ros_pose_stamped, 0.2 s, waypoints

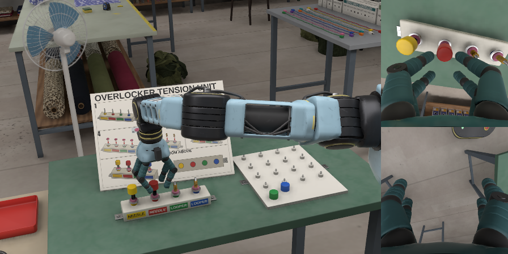R 361 -307 279, 0 0 -100, 0 100 0, 112, tips 19 -66 131, 19 66 131, -19 66 131, -19 -66 131. L 278 651 101, 0 0 -100, 46 -89 0, 31, tips 19 24 131, 19 -24 131, -19 -24 131, -19 24 131. Base. Camera -801 492 770, 90 5 -42, 3 -100 -5
right_pose: {position: {x: 0.3607, y: -0.3066, z: 0.2792}, orientation: {x: 0.000, y: -1.000, z: 0.000, w: 0.001}}
right_gripper: {position: 0.1117}
right_thumb: {thumb_x: 0.0186, thumb_y: -0.0659, thumb_z: 0.1312}
right_index: {index_x: 0.0186, index_y: 0.0657, index_z: 0.1312}
right_middle: {middle_x: -0.0186, middle_y: 0.0657, middle_z: 0.1312}
right_ring: {ring_x: -0.0186, ring_y: -0.0657, ring_z: 0.1312}
left_pose: {position: {x: 0.2785, y: 0.6510, z: 0.1008}, orientation: {x: 0.971, y: 0.238, z: 0.001, w: 0.001}}
left_gripper: {position: 0.0312}
left_thumb: {thumb_x: 0.0189, thumb_y: 0.0238, thumb_z: 0.1308}
left_index: {index_x: 0.0186, index_y: -0.0236, index_z: 0.1313}
left_middle: {middle_x: -0.0186, middle_y: -0.0237, middle_z: 0.1309}
left_ring: {ring_x: -0.0186, ring_y: 0.0237, ring_z: 0.1311}
base: {forward: 0.0000, left: 0.0000, turn_left: 0.000}

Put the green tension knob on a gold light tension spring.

right_pose: {position: {x: 0.3606, y: -0.3069, z: 0.2792}, orientation: {x: 0.000, y: -1.000, z: -0.001, w: 0.000}}
left_pose: {position: {x: 0.2803, y: 0.6334, z: 0.1348}, orientation: {x: 0.972, y: 0.234, z: 0.000, w: -0.002}}
left_gripper: {position: 0.0226}
left_thumb: {thumb_x: 0.0189, thumb_y: 0.0214, thumb_z: 0.1308}
left_index: {index_x: 0.0186, index_y: -0.0210, index_z: 0.1313}
left_middle: {middle_x: -0.0186, middle_y: -0.0210, middle_z: 0.1309}
left_ring: {ring_x: -0.0186, ring_y: 0.0210, ring_z: 0.1312}
base: {forward: -0.0001, left: 0.0000, turn_left: 0.000}
